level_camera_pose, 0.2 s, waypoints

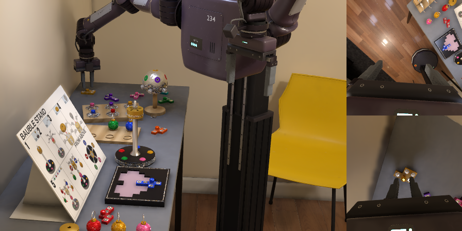R -370 855 2489, 0 100 0, 92 0 40, 26. L 192 442 1319, 0 100 0, -66 0 75, 110. Base. Camera 899, 1 37 93, 100 -2 0
R407714872500600500592500540026 L548611580500600500434500575110 B500500500

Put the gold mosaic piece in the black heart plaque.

R407718872500600500592500540026
